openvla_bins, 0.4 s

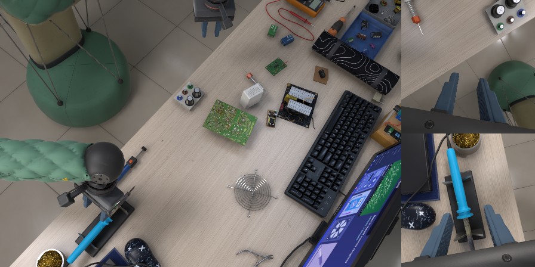R -264 192 887, -29 63 72, -79 -58 19, 46. L 30 -308 1067, -8 39 92, -99 7 -11, 28. Base. Camera 1036, 7 -39 -92

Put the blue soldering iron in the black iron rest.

123 111 108 148 142 122 107 128 128 128 128 128 128 65 128 128 128
